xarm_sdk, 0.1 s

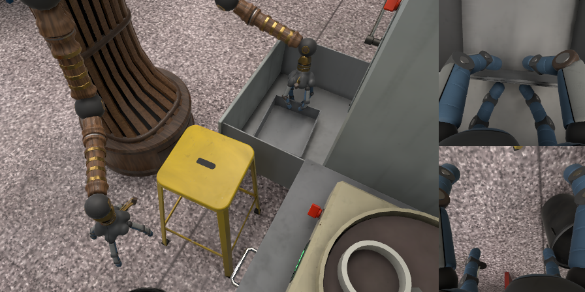R 446 -591 372, 2 0 -100, 56 -83 1, 195, tips 0 -110 179, 109 0 179, 0 109 179, -109 0 179. L 756 352 385, 15 -34 -93, -62 -77 18, 50, tips 0 37 179, 35 0 178, 0 -33 178, -33 -1 178. Camera 1010 -735 1670, -29 45 -84, 85 53 -2
right.set_servo_cartesian([446.2, -591.3, 372.5, 179.4, -0.7, 34.3])
right.set_gripper_position(850)
right.move_thumb(0.0, -109.6, 178.9)
right.move_index(109.4, 0.0, 179.0)
right.move_middle(0.0, 109.5, 179.0)
right.move_ring(-109.4, 0.0, 179.0)
left.set_servo_cartesian([755.5, 351.5, 385.0, 169.1, -18.8, -35.4])
left.set_gripper_position(219)
left.move_thumb(0.0, 37.2, 178.7)
left.move_index(35.4, -0.1, 178.3)
left.move_middle(0.3, -32.6, 178.3)
left.move_ring(-33.3, -0.8, 178.2)

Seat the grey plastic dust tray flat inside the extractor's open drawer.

right.set_servo_cartesian([446.1, -591.4, 372.3, 179.3, -0.8, 34.3])
right.move_middle(0.0, 109.4, 179.0)
left.set_servo_cartesian([755.2, 351.6, 413.0, 169.0, -18.8, -35.4])
left.set_gripper_position(359)
left.move_thumb(0.0, 54.2, 178.7)
left.move_index(53.4, -0.1, 178.3)
left.move_middle(0.3, -53.6, 178.3)
left.move_ring(-53.3, 0.2, 178.2)
